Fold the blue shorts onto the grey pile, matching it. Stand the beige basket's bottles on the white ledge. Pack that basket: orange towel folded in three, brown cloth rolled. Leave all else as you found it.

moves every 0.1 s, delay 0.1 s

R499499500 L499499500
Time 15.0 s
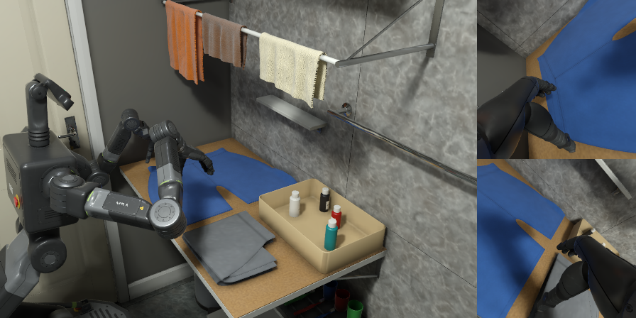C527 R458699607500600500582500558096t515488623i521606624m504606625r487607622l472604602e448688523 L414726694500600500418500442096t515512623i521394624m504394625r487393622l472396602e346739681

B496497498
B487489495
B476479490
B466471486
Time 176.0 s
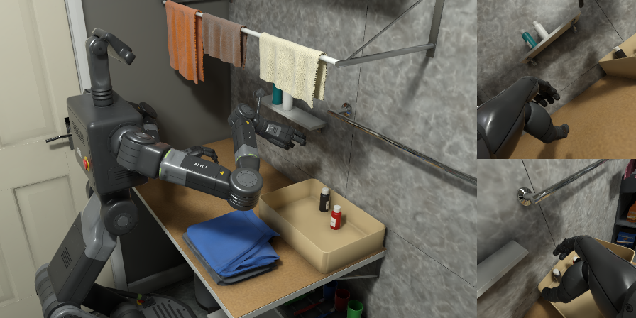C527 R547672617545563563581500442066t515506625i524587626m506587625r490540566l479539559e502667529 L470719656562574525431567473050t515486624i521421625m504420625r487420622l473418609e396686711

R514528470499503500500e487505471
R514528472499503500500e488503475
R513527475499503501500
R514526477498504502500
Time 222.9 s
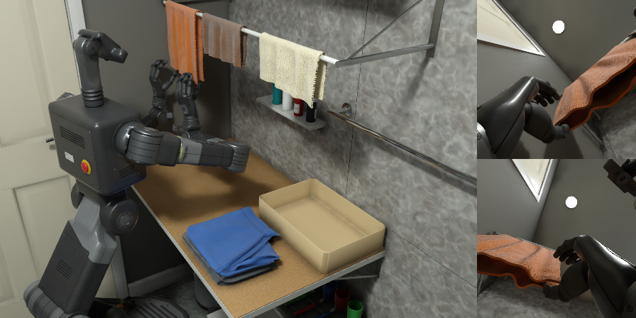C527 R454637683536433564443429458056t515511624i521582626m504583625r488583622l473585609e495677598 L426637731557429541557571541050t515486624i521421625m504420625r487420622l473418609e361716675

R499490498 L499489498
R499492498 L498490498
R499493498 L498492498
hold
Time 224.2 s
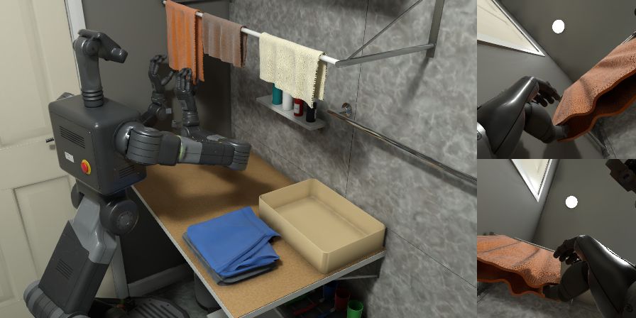C527 R453633683536433564443429458055t515512624i521582626m504582625r488583622l473585609e496675598 L426633731558429541557571541050t515486624i521421625m504421625r487420622l473418609e361716675

Rt500504500i500495500m500495500r500495500l500496500 L500498499t500496500i500505500m500505500r500505500l500505500
Rt500504500i500495500m499495500r500495500l500496500 Lt500496500i500505500m500504500r500505500l500505500
Rt500504500i500495500m499495500r500495500l500495500 Li500505500m500504500r500505500l500505500
Rt500504500i500495500m500495500r500495500l500496500 Lt500497500i500505500m500504500r500505500l500505500
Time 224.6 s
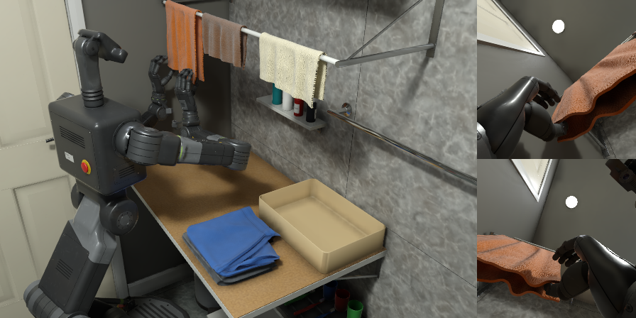C527 R453633683536433564443429458044t515517624i521575626m504576625r488576622l473579609e496675598 L426633731558429541557571541038t515480624i521428625m504427625r487427622l472425609e361715675

Rt500504500i500495500m500495500r500495500l500495500 Lt500497500i500505500m500504500r500505500l500505500
Rt500504500i500494500m500495500r500495500l500495500 Lt500497500i500505500m500504500r500505500l500505500
Rt500504500i500494500m500495500r500495500l500495500 Lt500496500i500505500m500504500r500505500l500505500
Rt500505500i500494500m500495500r500495500l500495500 Lt500496500i500505500m500504500r500505500l500505500
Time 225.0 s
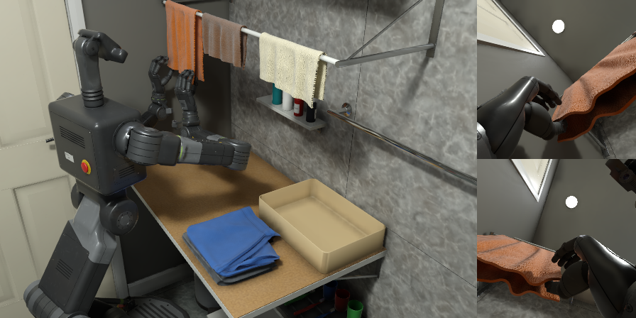C527 R453633683536433564443429458033t515522625i521569626m504570625r488570622l473573609e496675598 L426633731558429541557571541029t515477624i521434625m504432625r487433622l472431609e361715675

Rt500505500i500494500m500495500r500495500l500495500 Lt500496500i500505500m500504500r500505500l500505500
Rt500505500i500494500m500495500r500495500l500495500 Lt500496500i500505500m500504500r500505500l500505500
Rt499505500i500494500m500495500r500495500l500495500 Lt500496500i500505500m500504500r500505500l500505500
Rt499505500i500494500m500495500r500495500l500495500 Lt500496500i500506500m500504500r500505500l500506500
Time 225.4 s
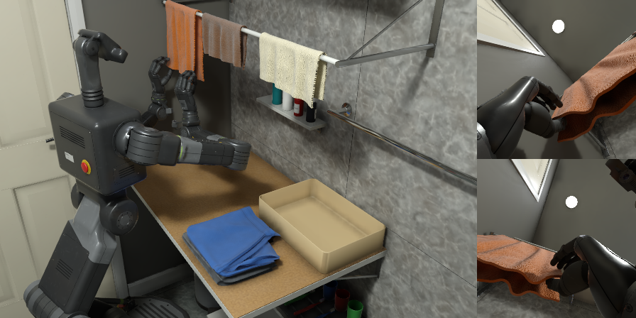C527 R453633683536433564443429458020t516527625i521561626m504564625r488564622l472566609e496675598 L426633731558429541557571541019t515472624i521440626m504436625r487439622l472437609e361715675

Rt500505500i500494500m500495500r500495500l500495500 Lt500496500i500506500m500504500r500505500l500506500
Rt500505500i500494500m500495500r500495500l500495500 Lt500496500i500506500m500504500r500505500l500506500
Rt500505500i500493500m500494500r500495500l500495500 Lt500496500i500506499m500505500r500505500l501506500
Rt500505500i500493499m500494500r500495500l500495500 Lt500496500i500506499m500505500r500505500l501506500
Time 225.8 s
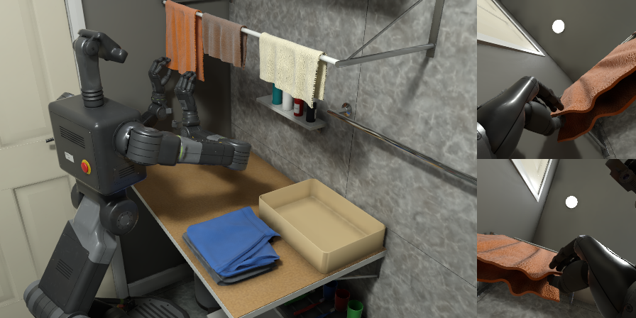C527 R453633683536433564443429458008t515533625i521555626m504558626r488558622l472560609e496675598 L426633731558429541557571541009t515468624i521447626m504441625r487445622l472444609e361715675

Rt500506500i500494499m500494500r500495500l500494500 Lt500495500i500505499m500505500r500506500l500505500
Rt500507499m500494499r500495500l500494500 Lt500495500m500505500r500505500
Rt500508499m500494499r500495500l501494500 Lt500493500m500505500
Rt501516495i499491497m500496498r500495500l501495500 Lt499496500m500505500
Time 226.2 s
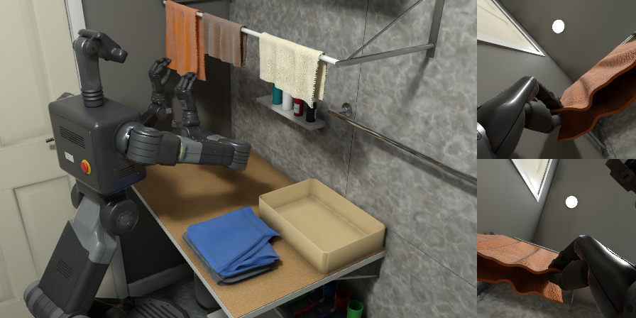C527 R453633683536433564443429458000t515535626i522551626m504551626r488552622l472553609e496675598 L426633731558429541557571541003t516466625i521449626m504447625r487452622l472450610e361715675

Rt503529488i498484493m501493496 Lt500496499i499503499
Rt505538480i497478489m501490494 Lt501482494i499510496m500505497
Rt505538481 Lt503470488i498517493m500507496
Lt504461481i497521490m501510494
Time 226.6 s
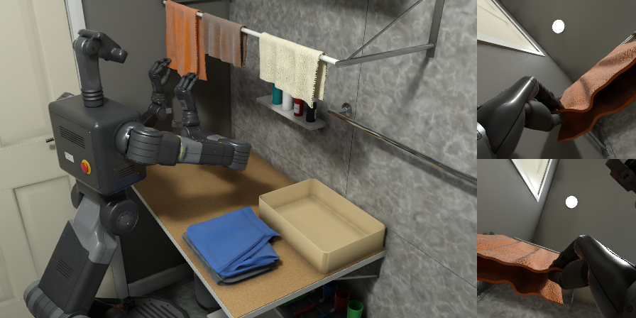C527 R453633683536433564443429458000t514537625i520550625m503549625r488547622l473549610e496675598 L426633731558429541557571541001t515465626i521449626m504450626r487453622l472451609e361715675

Rt505536482
hold
hold
hold
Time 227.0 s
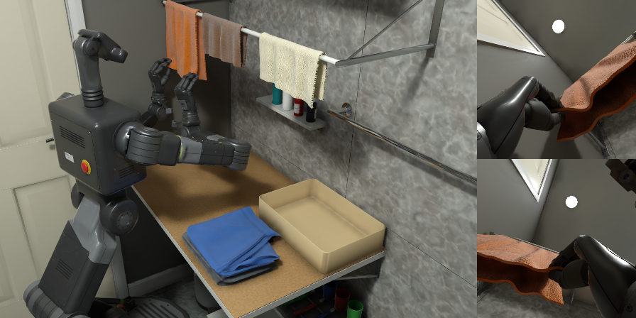C527 R453633683536433564443429458000t515539625i521550626m502548625r488547622l473548609e496675598 L426633731558429541557571541000t516464625i522450626m506450626r487453622l472451609e361715675

hold
hold
hold
R501495499498500502500 L501495499498500502500
R502491499497500505500 L502491499496500504500
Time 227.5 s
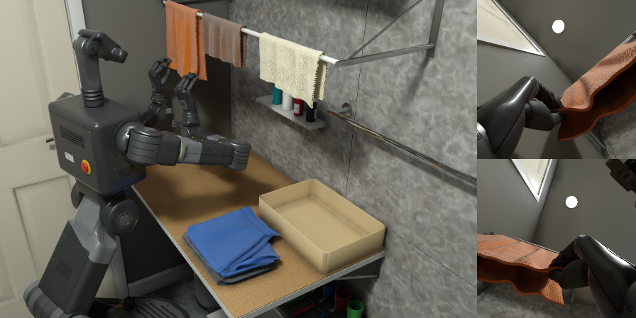C527 R453633683536433564443429458000t515539625i521550626m502548625r488547622l473548609e496675598 L426633731558429541557571541000t516464625i522450626m506450626r487453622l472451609e361715675

R502488498496500506500e502496500 L502488498495500506500
R501488498495500506500 L502488498495500506500
R502488498495500507500 L501488497495500507500
R502488497495500508500 L501488497494500508500
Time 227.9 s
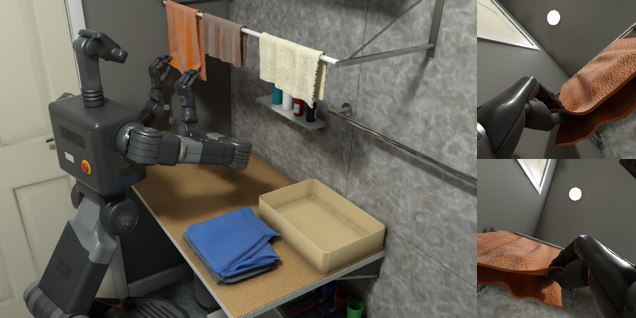C527 R454629684542441569449422464000t515539625i521551626m502548625r488547622l473548609e497674597 L427629731563438546551578536000t516464625i522450626m506450626r487453622l472451609e359716675

R501489496494500509500 L501489496494499508500
R501489495494500509500 L501489495494499508500
R500493496496500506500 L500493496496500505500
L500497497
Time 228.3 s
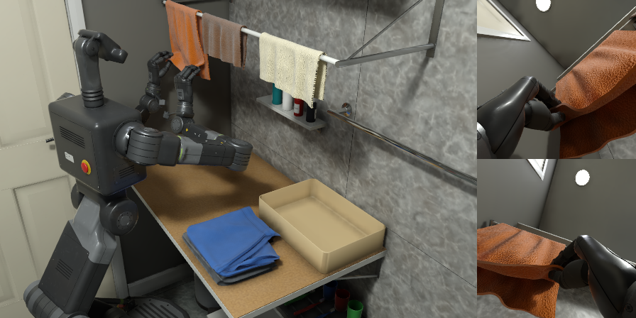C527 R455625683549452573459413470000t515539625i521551626m502548625r488547622l473548609e497675597 L428625730569449551541586529000t516464625i522450626m506450626r487453622l472451609e357717675

L500499499
L500499499500500500500
hold
hold
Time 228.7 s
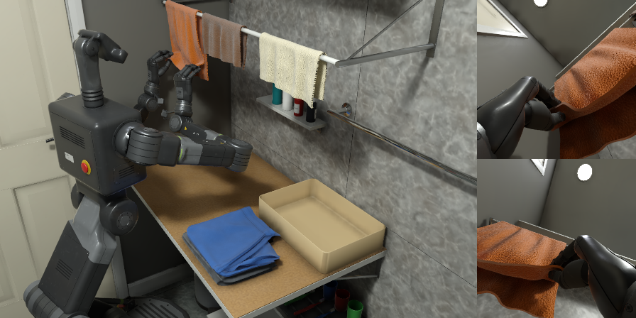C527 R455625683549453573460413471000t515539625i521551626m502548625r488547622l473548609e497675597 L428625731570450552541587528000t516464625i522450626m506450626r487453622l472451609e357717675

hold
hold
hold
R500496496498500503500 L500495496498500504500
R500493494495500507500 L500492494495500507500
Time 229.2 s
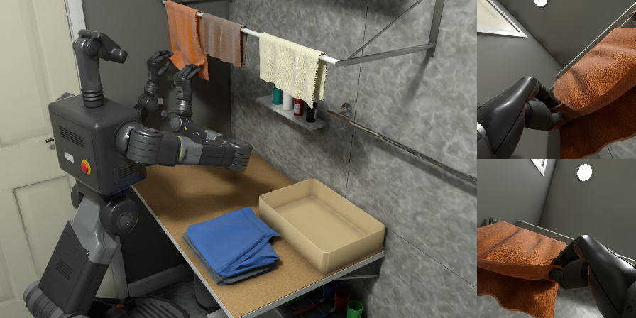C527 R455625683549453573460413471000t515539625i521551626m502548625r488547622l473548609e497675597 L428625731570450552541587528000t516464625i522450626m506450626r487453622l472451609e357717674

R499492492494500509500 L498492492494499509500
R498494491494500509500 L498494491494499509500
R498495491494500509500e499501502 L498495491494499509500
R498497491494500509500 L497496491494499509500
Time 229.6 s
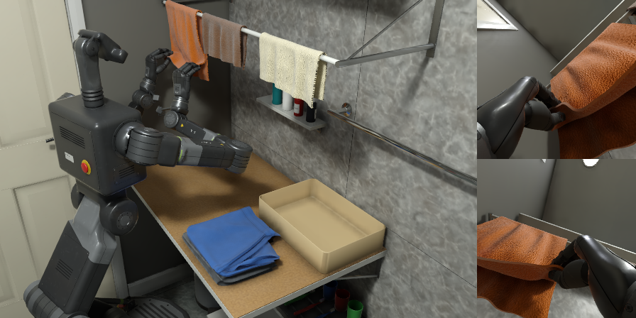C527 R455623680553465577470407478000t515539625i521551626m502548624r488547622l473548609e496677597 L428623728574463556530593521000t516464625i522450626m506450626r487453622l472451609e356718674

R497497490494500508500 L496497490495499509500
R496499490494500508500 L496498489495499509500
R494500489494500509500 L495500488494499509500
R494501488494500509500 L494501487494499509500
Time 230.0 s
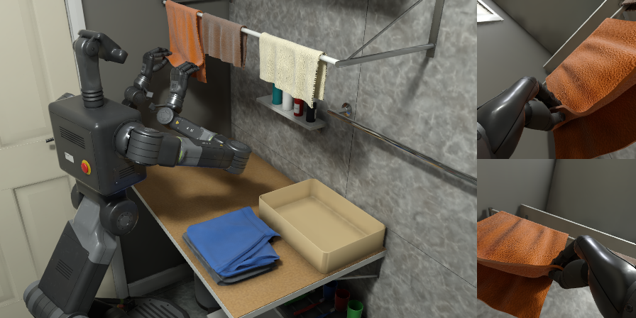C527 R454623677557479580482403487000t515540625i521551626m502548624r488547622l473548609e495678598 L427623725577478559518597514000t516464625i522450626m506450626r487453622l472451609e355718673

R493502487494501509500 L493502487495499509500
R493503488494501508500e492504508 L493503488495499509500
R495502492496500505500 L495502492497499506500
hold
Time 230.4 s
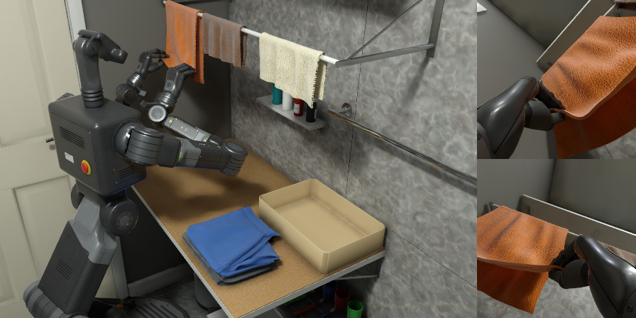C527 R452625673559493580494400496000t515540625i521551626m502548624r488547622l473548609e492680601 L424625720578493562505600506000t516464625i522450626m506450626r487453622l472451609e353719672

hold
hold
hold
hold
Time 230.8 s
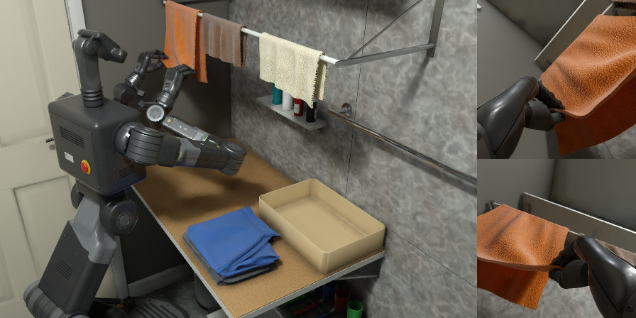C527 R451626672559495581496400497000t515540625i521551626m502548624r488547622l473548609e491680601 L424626720578495562503600505000t516464625i522450626m506450626r487453622l472451609e352719671

hold
hold
hold
hold
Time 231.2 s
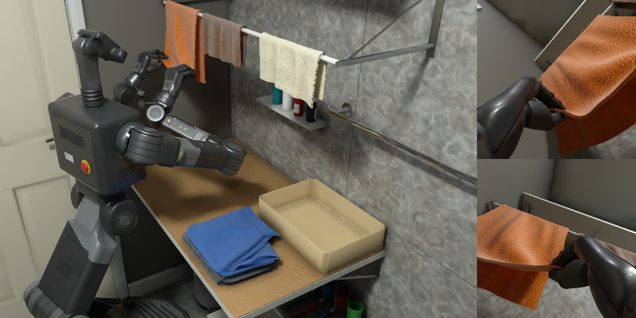C527 R451626672559495581495400497000t515540625i521551626m502548624r488547622l473548609e491680601 L424625720578495562503600505000t516464625i522450626m506450626r487453622l472451609e352719672

hold
hold
hold
hold
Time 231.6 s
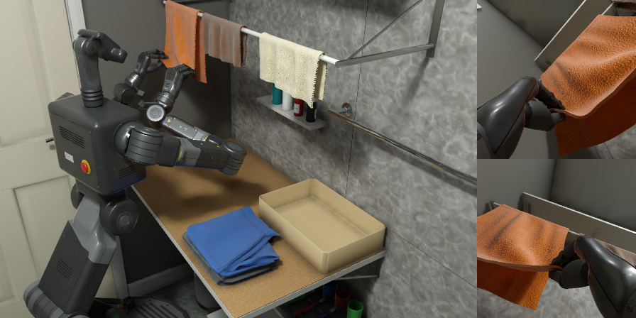C527 R451626672559495581495400497000t515540625i521551626m502548624r488547622l473548609e491680601 L424625720578495562503600505000t516464625i522450626m506450626r487453622l472451609e352719672

hold
hold
hold
hold
hold
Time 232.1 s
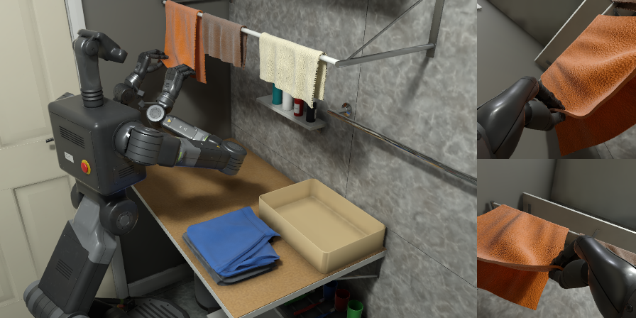C527 R451626672559495581495400497000t515540625i521551626m502548624r488547622l473548609e491680601 L424625720578495562503600505000t516464625i522450626m506450626r487453622l472451609e352719672

hold
hold
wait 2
B495501500
B487503500
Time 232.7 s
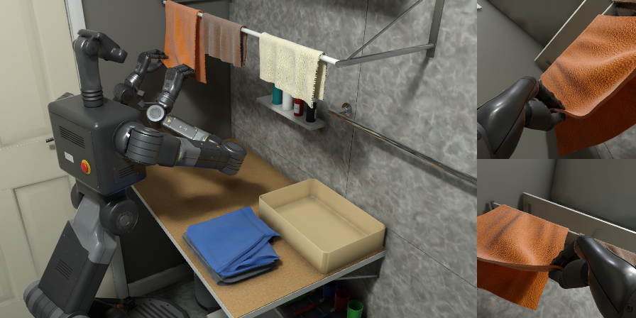C527 R451626672559495581496400497000t515540625i521551626m502548624r488547622l473548609e491680601 L424626720578495562503600505000t516464625i522450626m506450626r487453622l472451609e352719672

B478506500
B469509499
B461511499
B455512499
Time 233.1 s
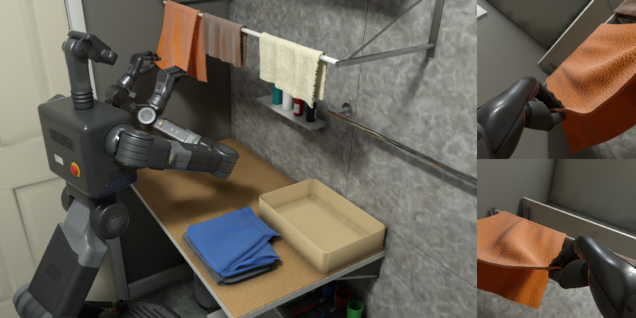C527 R442626666559495581496400497000t515540625i521551626m502548624r488547622l473548609e483680596 L415626713578495562503600505000t516464625i522450626m506450626r487453622l472451609e344719666

B449513500
R501500499 B444515499
B439516499
B437517499
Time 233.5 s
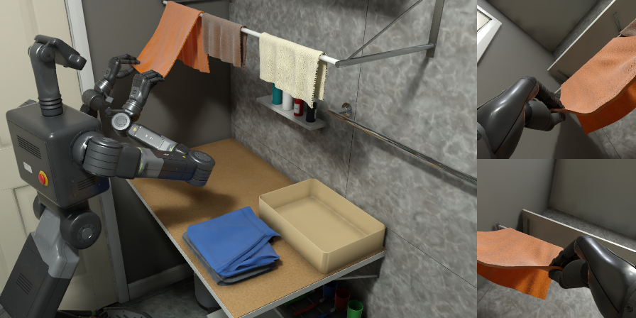C527 R422626653559495580496400497000t515540625i521551626m502548624r488547622l473548609e464680584 L395626700579495562503600505000t516464625i522450626m506450626r487453622l472451609e326719654

B435517499
B433518499
B435518499
B436517499
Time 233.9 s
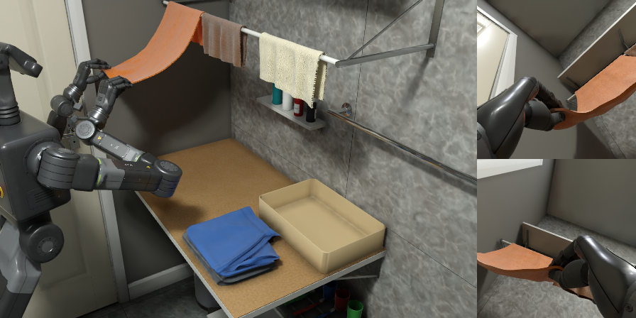C527 R397626636559495580496400497000t515540625i521552626m502548624r488547622l473548609e440680567 L370625684579495561503600505000t516464625i522450626m506450626r487453622l472451609e301719638

B440516499
B443515499
B448514499
B455512499
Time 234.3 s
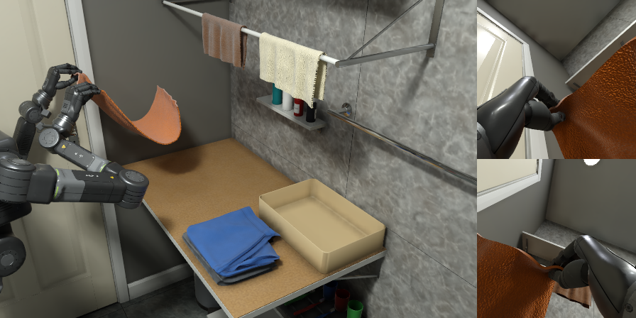C527 R374626621560495580495400497000t515540625i521552626m502548624r488547622l473548609e416680552 L347625669579495561503600505000t516464625i522450626m506450626r487453622l472451609e278719624

B461510499
B469508499
B477506500
B486504500
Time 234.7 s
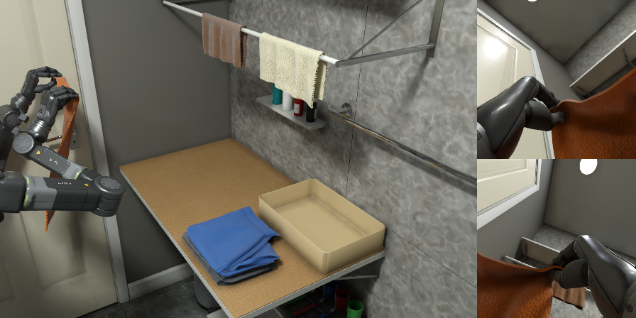C527 R359625611560495580495400497000t515540625i521552626m502548624r488547622l473548609e399680541 L332625659579494561503600505000t516464625i522450626m506450626r487453622l472451609e261719613

hold
hold
hold
hold
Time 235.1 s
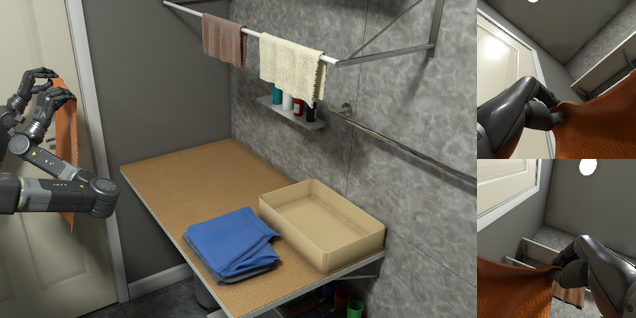C527 R359626611560495580496400497000t515540625i521552626m502548624r488547622l473548609e398680540 L332626660579495561503600505000t516464625i522450626m506450626r487453622l472451609e260719612

hold
hold
hold
hold
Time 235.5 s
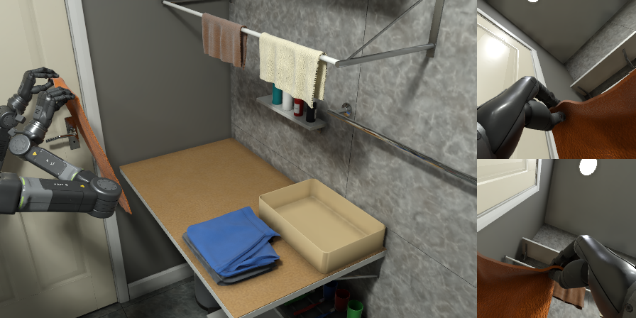C527 R359626611560495580495400497000t515540625i521552626m502548624r488547622l473548609e398680540 L332625659579495561503600505000t516464625i522450626m506450626r487453622l472451609e260719612

hold
hold
hold
hold
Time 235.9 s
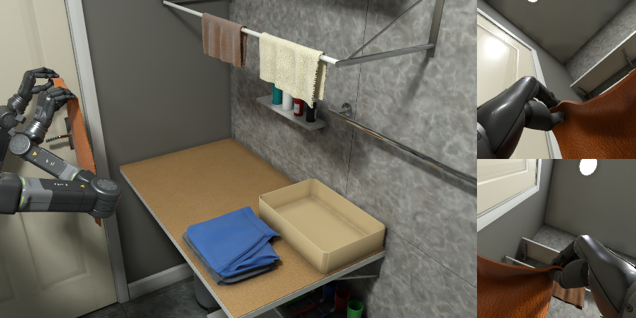C527 R359626611560495580496400497000t515540625i521552626m502548624r488547622l473548609e398680540 L332626659579495561503600505000t516464625i522450626m506450626r487453622l472451609e260719612

hold
hold
hold
hold
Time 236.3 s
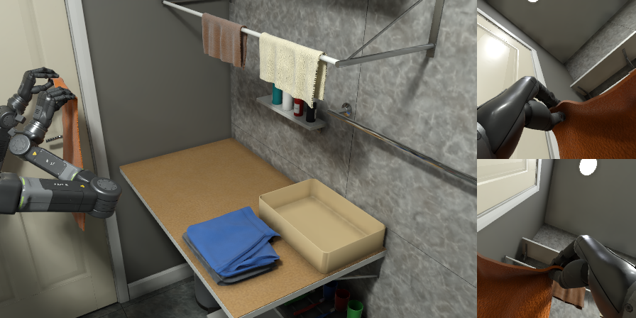C527 R359626611560495580496400497000t515540625i521552626m502548624r488547622l473548609e398680540 L332625659579495561503600505000t516464625i522450626m506450626r487453622l472451609e260719612

hold
hold
hold
hold
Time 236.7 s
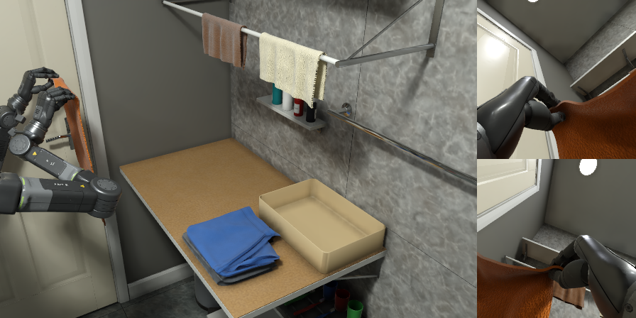C527 R359626611560495580496400497000t515540625i521552626m502548624r488547622l473548609e398680540 L332626659579495561503600505000t516464625i522450626m506450626r487453622l472451609e260719612

hold
hold
hold
hold
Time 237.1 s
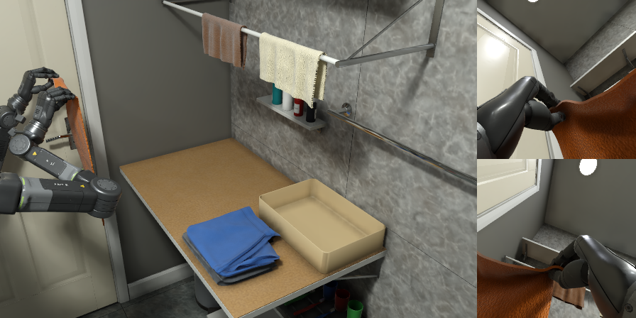C527 R359626611560495580496400497000t515540625i521552626m502548624r488547622l473548609e398680540 L332625659579495561503600505000t516464625i522450626m506450626r487453622l472451609e260719612

hold
hold
hold
hold
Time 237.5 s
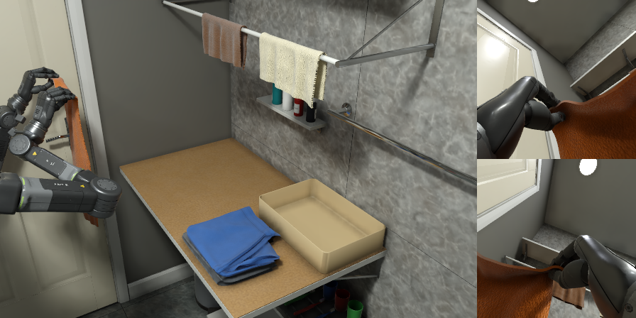C527 R359626611560495580496400497000t515540625i521552626m502548624r488547622l473548609e398680540 L332625659579495561503600505000t516464625i522450626m506450626r487453622l472451609e260719612

hold
hold
hold
hold
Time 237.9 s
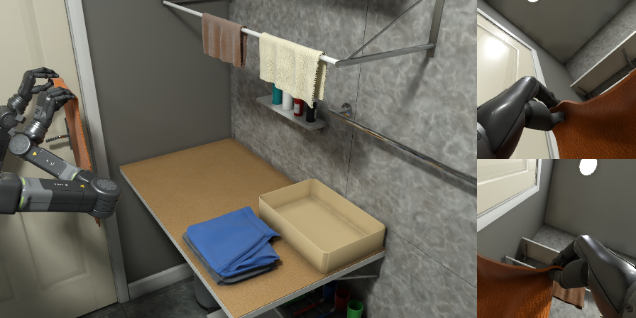C527 R359626611560495580496400497000t515540625i521552626m502548624r488547622l473548609e398680540 L332625659579495561503600505000t516464625i522450626m506450626r487453622l472451609e260719612

hold
hold
hold
hold
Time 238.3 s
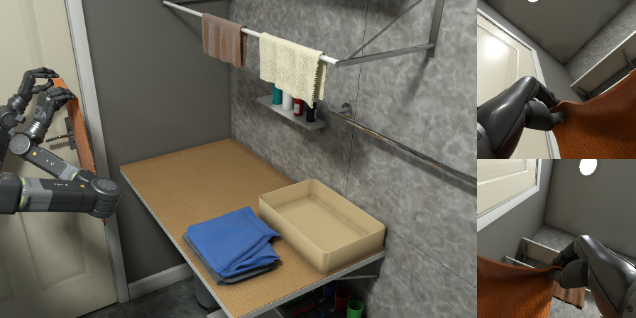C527 R359626611560495580496400497000t515540625i521552626m502548624r488547622l473548609e398680540 L332626659579495561503600505000t516464625i522450626m506450626r487453622l472451609e260719612

hold
hold
hold
hold
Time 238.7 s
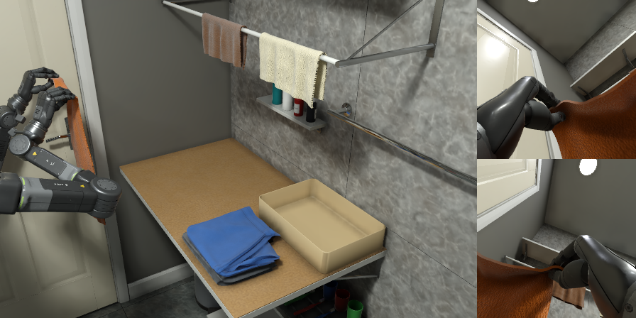C527 R359626611560495580496400497000t515540625i521552626m502548624r488547622l473548609e398680540 L332625659579495561503600505000t516464625i522450626m506450626r487453622l472451609e260719612

hold
hold
hold
hold
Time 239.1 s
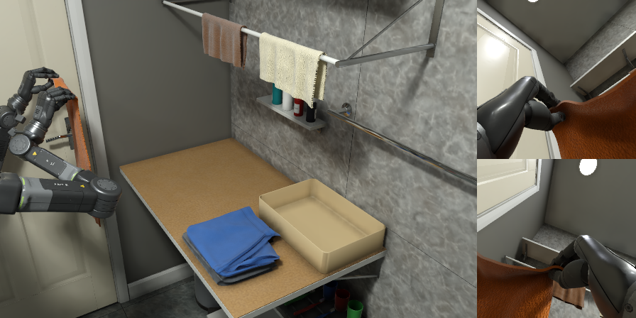C527 R359626611560495580496400497000t515540625i521552626m502548624r488547622l473548609e398680540 L332626659579495561503600505000t516464625i522450626m506450626r487453622l472451609e260719612

hold
hold
hold
hold
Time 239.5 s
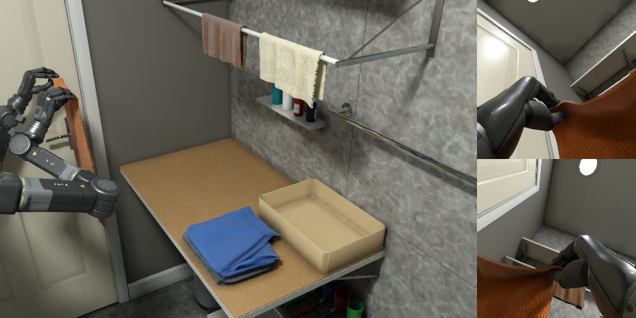C527 R359626611560495580496400497000t515540625i521552626m502548624r488547622l473548609e398680540 L332625659579495561503600505000t516464625i522450626m506450626r487453622l472451609e260719612

hold
hold
hold
hold
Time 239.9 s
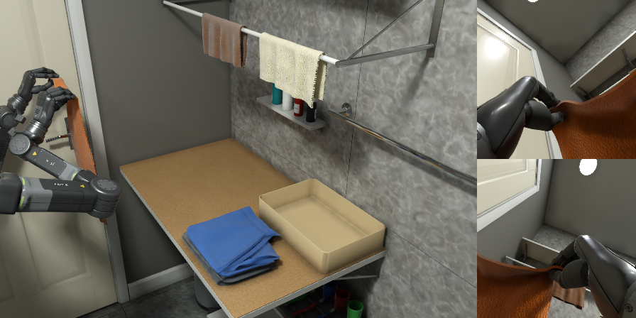C527 R359626611560495580496400497000t515540625i521552626m502548624r488547622l473548609e398680540 L332625659579495561503600505000t516464625i522450626m506450626r487453622l472451609e260719612

hold
hold
hold
hold
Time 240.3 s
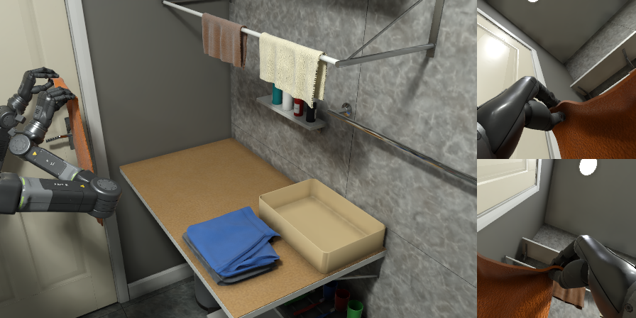C527 R359626611560495580496400497000t515540625i521552626m502548624r488547622l473548609e398680540 L332626659579495561503600505000t516464625i522450626m506450626r487453622l472451609e260719612

hold
hold
hold
hold
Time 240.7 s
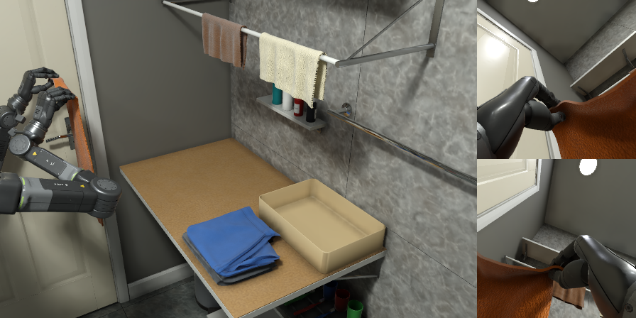C527 R359626611560495580496400497000t515540625i521552626m502548624r488547622l473548609e398680540 L332626659579495561503600505000t516464625i522450626m506450626r487453622l472451609e260719612

hold
hold
hold
hold
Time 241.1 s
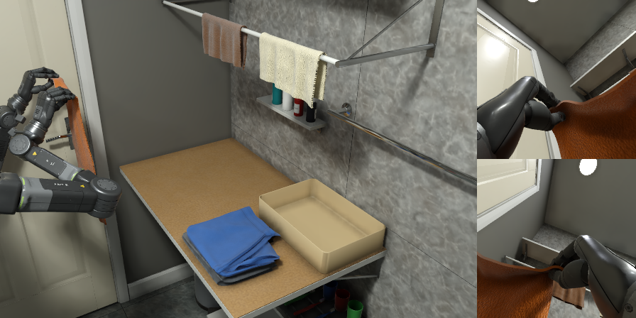C527 R359626611560495580496400497000t515540625i521552626m502548624r488547622l473548609e398680540 L332626659579495561503600505000t516464625i522450626m506450626r487453622l472451609e260719612

hold
hold
hold
hold
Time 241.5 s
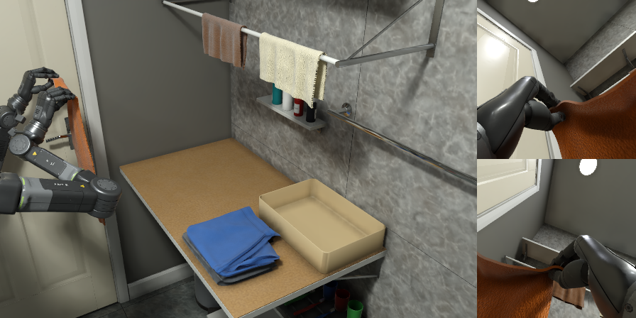C527 R359626611560495580496400497000t515540625i521552626m502548624r488547622l473548609e398680540 L332626659579495561503600505000t516464625i522450626m506450626r487453622l472451609e260719612

hold
hold
hold
hold
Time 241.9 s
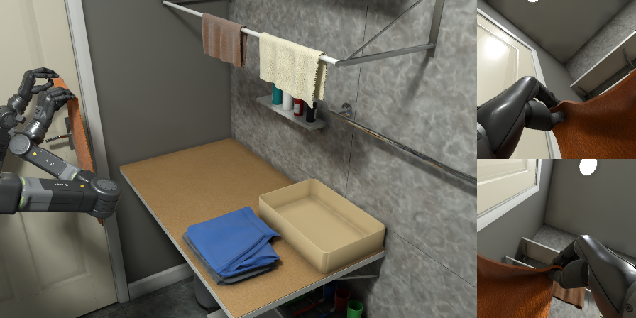C527 R359626611560495580496400497000t515540625i521552626m502548624r488547622l473548609e398680540 L332625659579495561503600505000t516464625i522450626m506450626r487453622l472451609e260719612

hold
hold
hold
hold
hold
